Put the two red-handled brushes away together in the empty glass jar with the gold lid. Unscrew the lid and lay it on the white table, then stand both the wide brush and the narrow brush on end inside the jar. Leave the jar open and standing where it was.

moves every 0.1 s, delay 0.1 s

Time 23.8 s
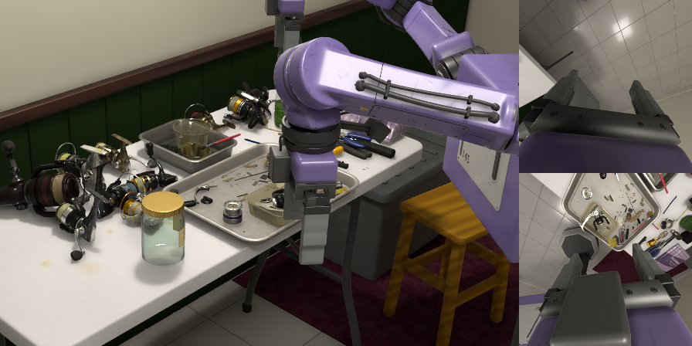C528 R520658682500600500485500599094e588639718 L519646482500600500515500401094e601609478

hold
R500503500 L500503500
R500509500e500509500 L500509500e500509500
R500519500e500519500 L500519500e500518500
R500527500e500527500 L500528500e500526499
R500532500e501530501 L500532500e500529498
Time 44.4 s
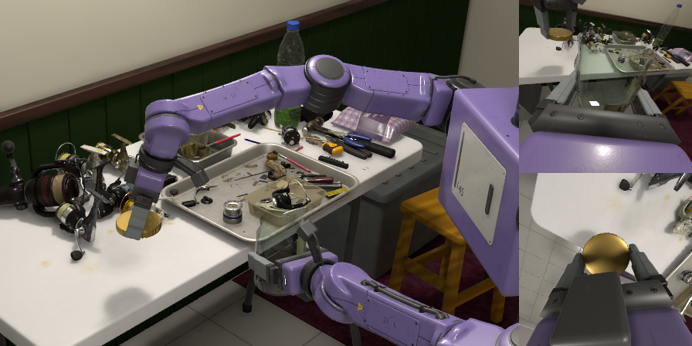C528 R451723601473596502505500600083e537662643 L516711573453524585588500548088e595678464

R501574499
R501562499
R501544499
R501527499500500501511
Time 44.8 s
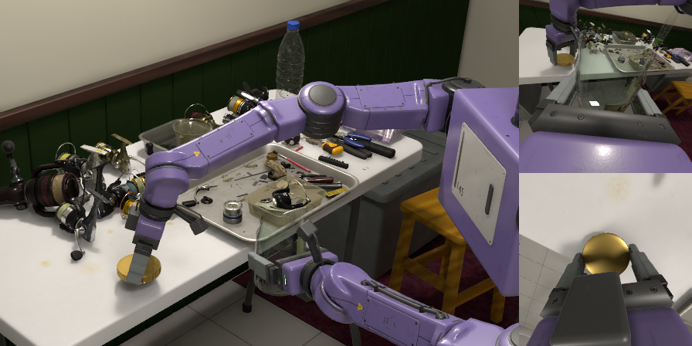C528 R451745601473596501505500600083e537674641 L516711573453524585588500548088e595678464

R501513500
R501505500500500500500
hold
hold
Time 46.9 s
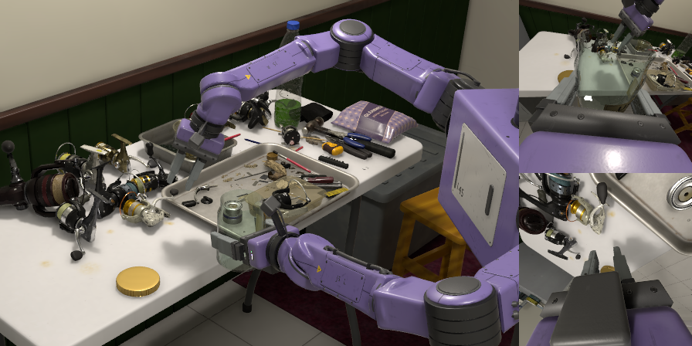C528 R469719654461592496590538480030e563659705 L493711594440524576578499562088e568670487

R532501581469564502500 L450499552500489501500
R532501581468564502500 L450501552500489500500
R532501581468563501500 L450506551500489500500
R532501581467562501500 L453517548500489500500
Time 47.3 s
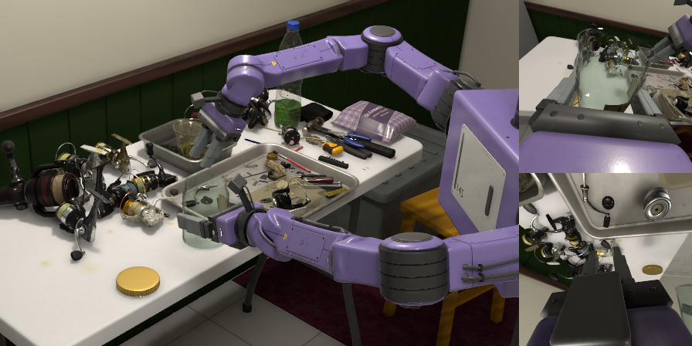C528 R479719681456589494550519415030e583668718 L476711610431524569571500571088e557669511

R531501581466562500500 L457528544500490500500
R531501580465561500500 L464538537500492501500
R531501580464561500500 L471543530500493501500
R530502579464560500500e538516502 L482544519
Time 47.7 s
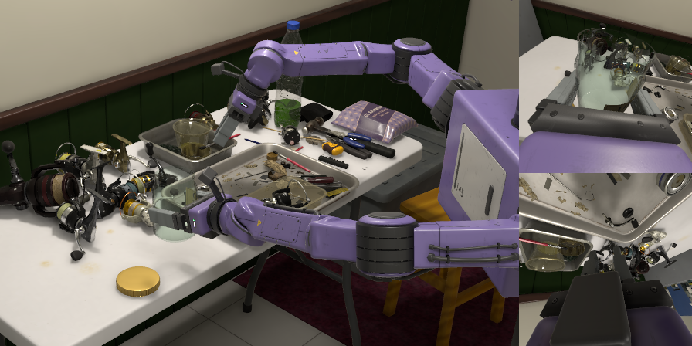C528 R488720708451587492482481403030e600676722 L461721625425524561563500577088e556681534

R529506577463560500500 L491541510
R527511570463559499500 L496534503
R523515560462559499500 L499526499500499499500
R517517544461558499500 L500517498
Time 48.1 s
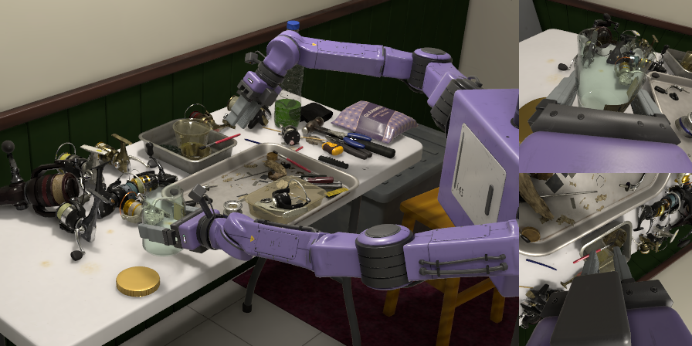C528 R496721731447584490434452443030e608679722 L458732629423524559561501579088e560692543

R511516530460557499500 L500510498
R506511516459556498500 L500505499
R502506507460553498500 L500503499500500500510
R500502502466545498500
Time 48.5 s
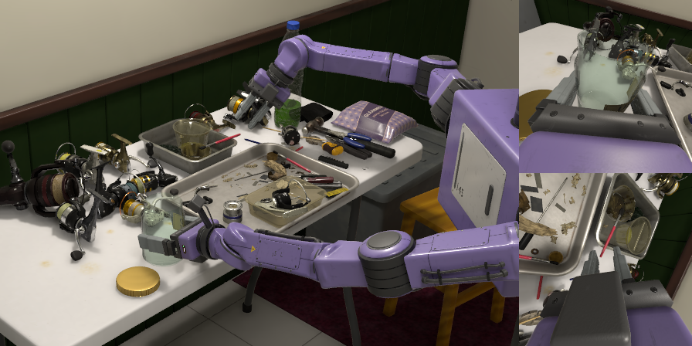C528 R500727743442581488420447528030e611684722 L458736628423524559560500580089e562696545

R500500500473535498500
R500499499483522499500
L500500500
R500500500
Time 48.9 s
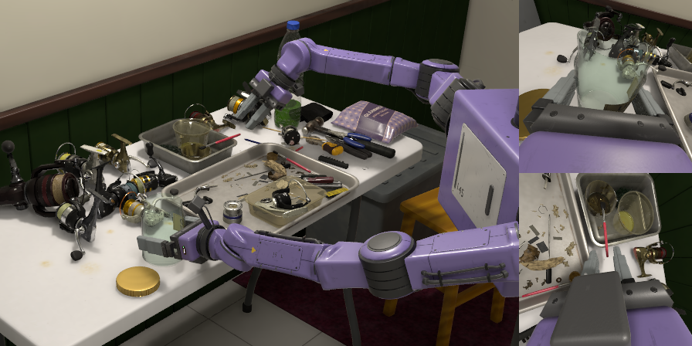C528 R500727743440579488437463568030e612685722 L458737628423524559560500580094e562697545

hold
hold
hold
R498505501 L505499496
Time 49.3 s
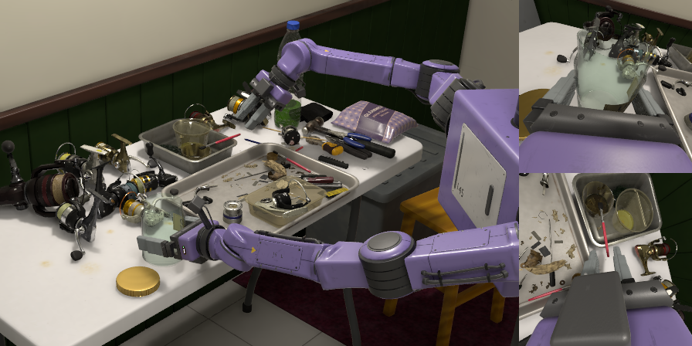C528 R500727743440579488439464571030e612685721 L458737628423524559560500580094e562697546

R496511502501501499500 L511499491
R492520505501502498500 L521499482
R489526506502502498500 L530501474500500500500
R490526506 L537500467e490481440
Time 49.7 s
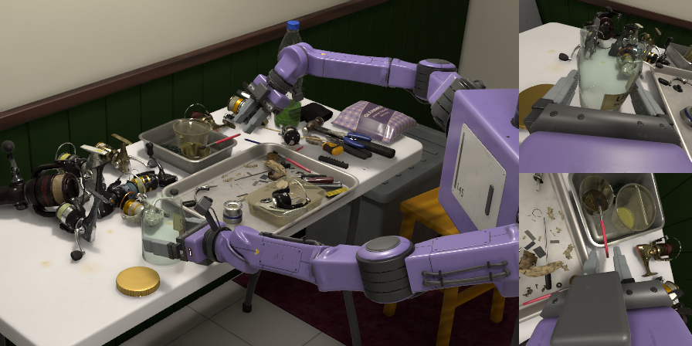C528 R497733745441580489440465572030e609684722 L463737624423524558560500580094e559693534

R493522505 L539498463e495481440
R497513503 L535492457e500480439
R499506502500501500470 L527486452e504480441
L514480450e506478447
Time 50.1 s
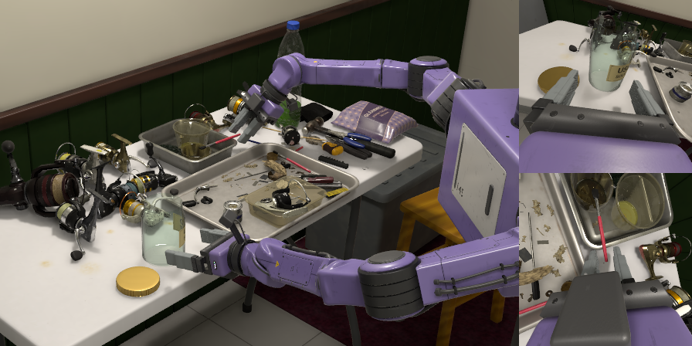C528 R496738746441580490440464572030e606683722 L474736613423524558560500580094e558688519

R500500500500500500500 L503477454e507480457
R500496500 L494478465
R500490500 L491483476
R500480500501499500500 L493489487
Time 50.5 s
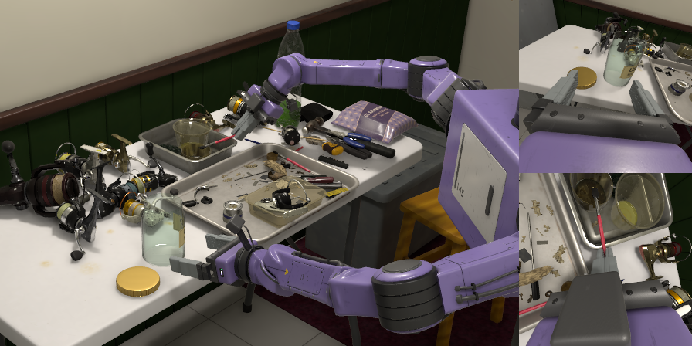C528 R496737746441580490440464572004e606683722 L476728598423524558560500580094e561681502

R500470500502498501500
R500459500507494501500
R500452499511489502500
R499448498516483503500
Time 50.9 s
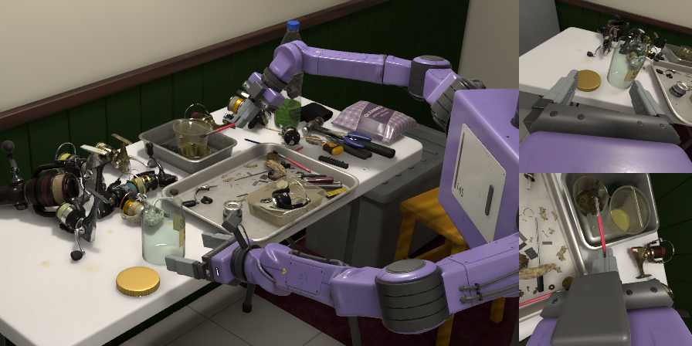C528 R496726746440580492437459566004e607683722 L475727597423524559560500580094e561680501

R498446494520479504500
R496445487522477504500
R492445478523477504500
R488446467523476504500
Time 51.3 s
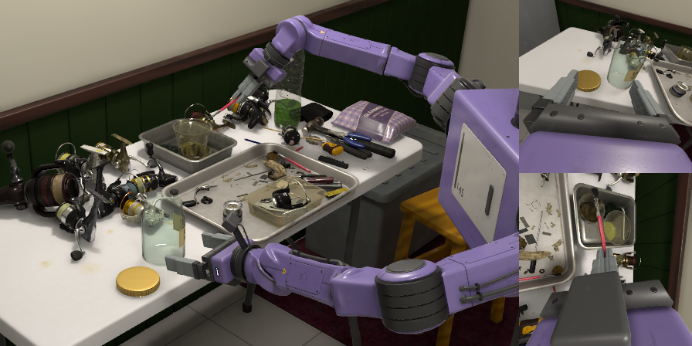C528 R495708743438578495426444537004e608681722 L475727597423524559560500580094e561680501

R485448457523476505500
R482452448523476505500
R480458442523476505500
R477467436523476504500
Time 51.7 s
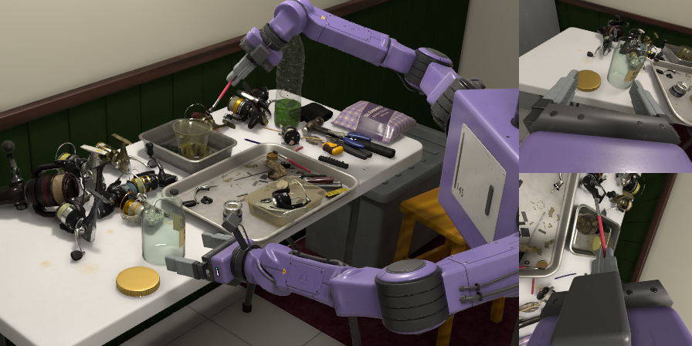C528 R489692727434575498425434500004e605678722 L475727597423524559560500580094e561680501

R476475433523476504500
R475485430523476505500 L499500500
R475493429523476505500
R476498429522476505500
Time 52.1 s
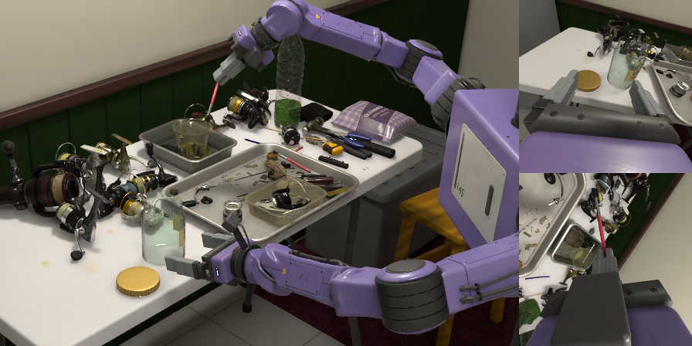C528 R483685707431572499432435467004e600675722 L475727597423524559560500580094e561680501

R476500429522476504500
R476501429523476504500
R476501429523476505500
R476501429523476505500
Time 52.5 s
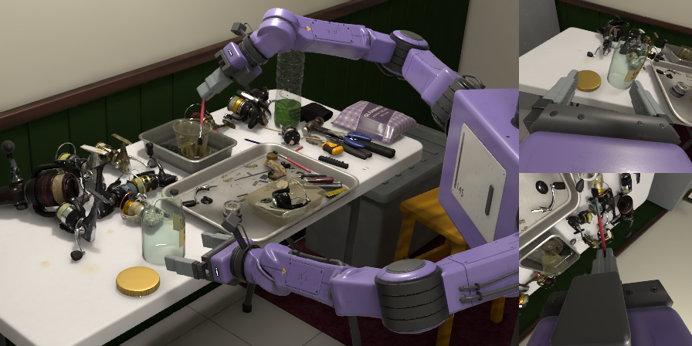C528 R475685684427569498449444434004e590669720 L474727597423524559560500580094e561680501

R476500429523476505500e459480483
R476500429523476504500e456482479
R475501429522475504500e455483475
R475500429522475504500e456481471
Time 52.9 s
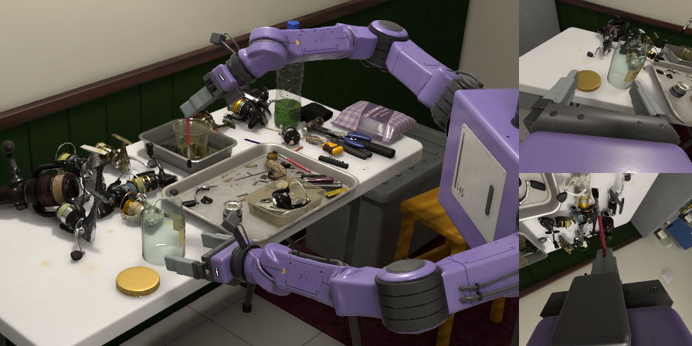C528 R467686657424565495476466409004e573660713 L474727597423524559560500580094e561680501

R475500430522476505500
R477500432522477505500
R479500437521479505500
R483500450516483504500
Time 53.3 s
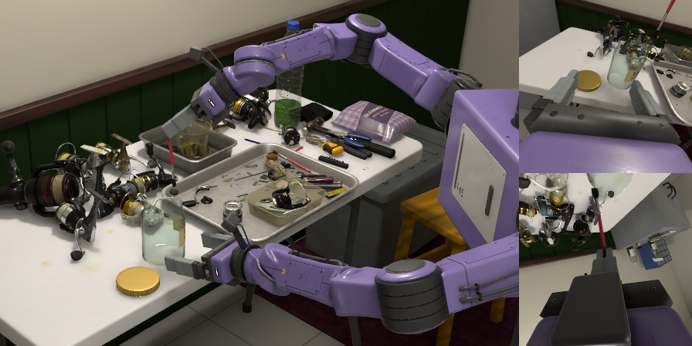C528 R460686634423562490504489401004e560654701 L474727597423524559560500580094e561680501

R488499465511488503500
R493499481506493501500
R497499491
R499500497501498500500
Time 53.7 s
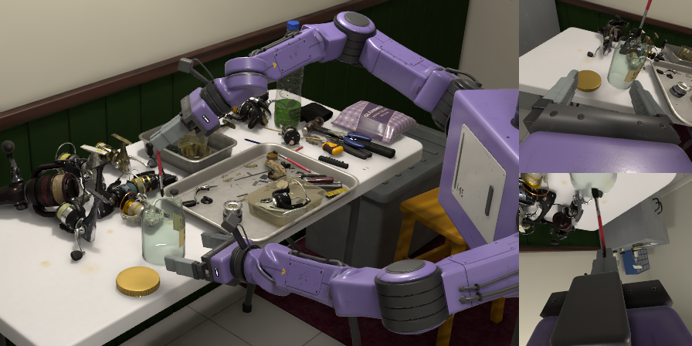C528 R457686625422562488514499401004e556652695 L474727597423524559560500580094e561680501

hold
hold
R500499500
hold
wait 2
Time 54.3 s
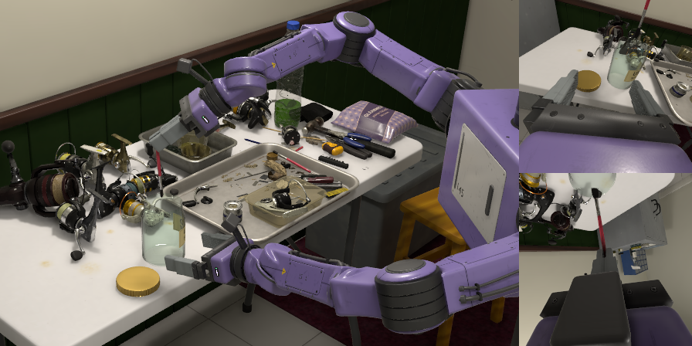C528 R457686625422562488516500401004e555652695 L474727597423524559560500580094e561680501

R500508500
R500518500
R500534500
R499546500
R499554500
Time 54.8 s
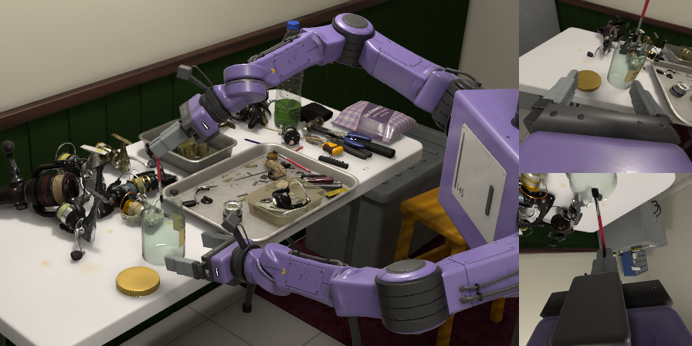C528 R457693625422562488516500401004e554655695 L475727597423524559560500580094e561680501

R499557500
R500556500
R501551500500501500500
R501540500
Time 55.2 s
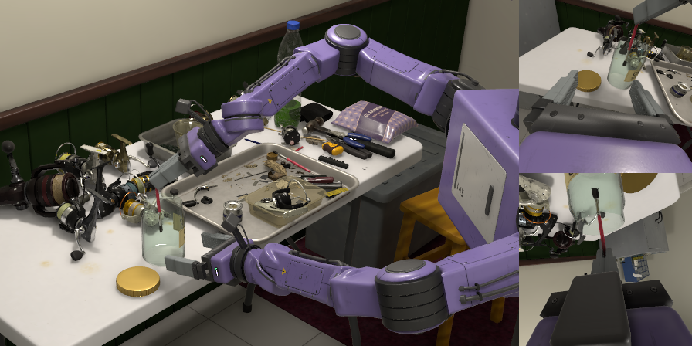C528 R456711625422562488515500401004e552661694 L474727597423524559560500580094e561680501

R500528500
R500516500
R500507499500500500510
R501502499
